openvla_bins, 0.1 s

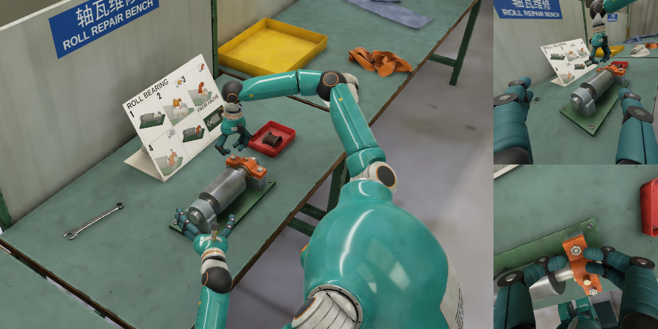R -46 -44 1812, -2 76 65, 79 -39 48, 23, tips 0 -21 129, 12 18 130, -12 21 131. L -112 143 1475, -18 -58 79, 96 9 28, 126, tips 0 75 145, 12 -74 147, -12 -74 147. Base. Camera 1258, 2 -76 -65

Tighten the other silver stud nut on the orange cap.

128 128 128 128 128 128 46 128 128 128 128 128 128 128 128 128 128 128 128 128 128 128 255 128 128 128 128 128 128 128 128 128 128 128 128
